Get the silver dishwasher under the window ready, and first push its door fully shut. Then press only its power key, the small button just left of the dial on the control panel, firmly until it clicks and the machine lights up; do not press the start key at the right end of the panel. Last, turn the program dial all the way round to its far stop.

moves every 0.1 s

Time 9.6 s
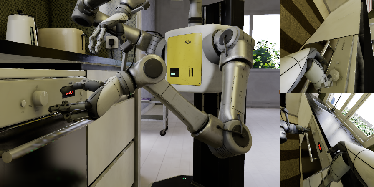C504 R473482500500600500418500443104t509490633i525612635m507613635r489613631e435431578 L451516418402501519513428568050t513483633i519406639m505429627r489456572e567551458

Lt496526500i506483496m501465508
Lt498511498i505492498m501483500
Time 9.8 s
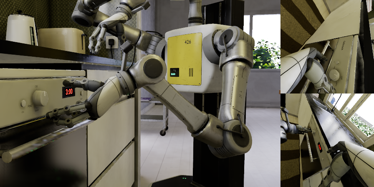C504 R473482500500600500418500443104t509490633i525612635m507613635r489613631e435431578 L451516418402501519513428568094t509505634i523393636m506397636r489456572e567551458

hold
hold
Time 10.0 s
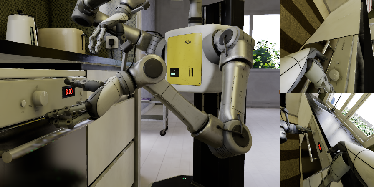C504 R473482500500600500418500443104t509490633i525612635m507613635r489613631e435431578 L451516418402501519513428568104t509510633i526389635m507389635r489456572e567551458

L495499503t500499500i500501500m500503500
L490499504500500501500t501495501i500505501m500507500
